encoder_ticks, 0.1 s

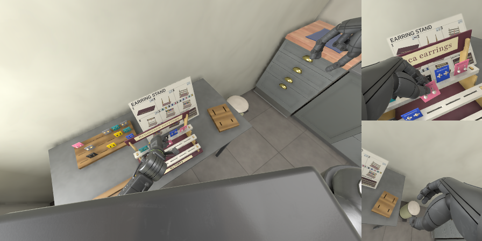R joints 75 105 -42 126 98 -81 26, 359 -402 1371, 0 1 -100, 100 0 0, 36, tips 13 15 104, 20 63 105, 5 63 105, -9 34 56, -18 32 50. L joints -12 17 -45 126 -29 -69 83, 356 23 987, 24 -39 -89, -91 -40 -7, 0, tips 14 -34 105, 21 -44 106, 6 -43 106, -9 -35 48, -18 -35 43. Torso joints 921. Base. Camera 118 -12 1575, 51 -7 -86, -14 -99 0
2902,3241,1572,3480,3163,1131,2339,36,13,15,104,20,63,105,5,63,105,-9,34,56,-18,32,50,1914,2245,1531,3479,1714,1259,2987,0,14,-34,105,21,-44,106,6,-43,106,-9,-35,48,-18,-35,43,921,0,0,2048

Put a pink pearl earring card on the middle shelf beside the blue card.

2902,3239,1573,3481,3162,1130,2341,36,13,14,104,20,64,105,5,63,105,-8,34,55,-17,32,49,1889,2231,1528,3400,1654,1323,3027,0,15,-44,102,20,-39,104,5,-38,103,-9,-35,48,-18,-35,43,921,0,0,2048
